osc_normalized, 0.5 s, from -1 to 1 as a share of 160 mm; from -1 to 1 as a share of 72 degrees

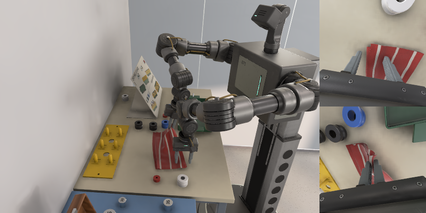R 464 -134 75, 20 -6 -98, -93 30 -21, 7. L 473 82 27, 5 -1 -100, 97 -25 5, 54. Base. Camera 829 931 838, -24 -84 -49, -96 27 0

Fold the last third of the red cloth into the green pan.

[0.000, 0.000, 0.000, 0.000, 0.000, 0.000, 0.91, 0.029, -0.009, -0.069, 0.000, 0.000, 0.000, 0.13, 0.000, 0.000, 0.000]
